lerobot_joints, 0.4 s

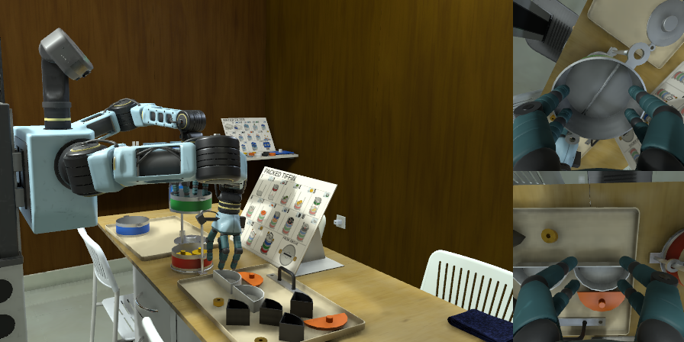R joints 101 45 -115 107 -79 76 150, 421 -176 84, -15 1 -99, 6 100 0, 55, tips 19 -35 131, 19 35 131, -19 35 131, -19 -35 131. L joints 111 21 -98 98 -70 87 106, 425 23 231, -1 0 -100, 86 52 -1, 78, tips 19 48 131, 19 -46 132, -19 -47 131, -19 47 132. Torso joints 629. Base. Camera -167 -1255 524, 54 83 -16, 84 -54 1
{"right_j1.pos": 101.1, "right_j2.pos": 45.2, "right_j3.pos": -114.5, "right_j4.pos": 106.8, "right_j5.pos": -79.1, "right_j6.pos": 75.9, "right_j7.pos": 150.5, "right_grip.pos": 49, "right_thumb_x.pos": 18.5, "right_thumb_y.pos": -35.4, "right_thumb_z.pos": 131.1, "right_index_x.pos": 18.6, "right_index_y.pos": 35.4, "right_index_z.pos": 131.0, "right_middle_x.pos": -18.6, "right_middle_y.pos": 35.0, "right_middle_z.pos": 130.8, "right_ring_x.pos": -18.6, "right_ring_y.pos": -35.3, "right_ring_z.pos": 131.1, "left_j1.pos": 111.2, "left_j2.pos": 21.5, "left_j3.pos": -98.3, "left_j4.pos": 98.5, "left_j5.pos": -70.2, "left_j6.pos": 87.1, "left_j7.pos": 106.0, "left_grip.pos": 70, "left_thumb_x.pos": 18.5, "left_thumb_y.pos": 47.6, "left_thumb_z.pos": 131.4, "left_index_x.pos": 18.6, "left_index_y.pos": -46.3, "left_index_z.pos": 131.6, "left_middle_x.pos": -18.6, "left_middle_y.pos": -46.7, "left_middle_z.pos": 131.4, "left_ring_x.pos": -18.6, "left_ring_y.pos": 46.9, "left_ring_z.pos": 131.6, "t1.pos": 629.4, "forward.pos": 0.0, "left.pos": 0.0, "turn_left.pos": 0.0}

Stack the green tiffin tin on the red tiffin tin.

{"right_j1.pos": 101.1, "right_j2.pos": 45.3, "right_j3.pos": -114.6, "right_j4.pos": 106.8, "right_j5.pos": -79.2, "right_j6.pos": 75.8, "right_j7.pos": 150.5, "right_grip.pos": 49, "right_thumb_x.pos": 18.5, "right_thumb_y.pos": -35.2, "right_thumb_z.pos": 131.1, "right_index_x.pos": 18.6, "right_index_y.pos": 35.0, "right_index_z.pos": 131.0, "right_middle_x.pos": -18.6, "right_middle_y.pos": 35.9, "right_middle_z.pos": 130.9, "right_ring_x.pos": -18.6, "right_ring_y.pos": -35.8, "right_ring_z.pos": 131.1, "left_j1.pos": 109.2, "left_j2.pos": 21.8, "left_j3.pos": -100.1, "left_j4.pos": 100.3, "left_j5.pos": -72.9, "left_j6.pos": 84.4, "left_j7.pos": 107.1, "left_grip.pos": 100, "left_thumb_x.pos": 19.5, "left_thumb_y.pos": 68.6, "left_thumb_z.pos": 125.9, "left_index_x.pos": 18.6, "left_index_y.pos": -80.8, "left_index_z.pos": 120.1, "left_middle_x.pos": -18.6, "left_middle_y.pos": -76.2, "left_middle_z.pos": 122.4, "left_ring_x.pos": -18.6, "left_ring_y.pos": 76.4, "left_ring_z.pos": 123.0, "t1.pos": 629.4, "forward.pos": -0.2, "left.pos": 0.0, "turn_left.pos": 0.0}
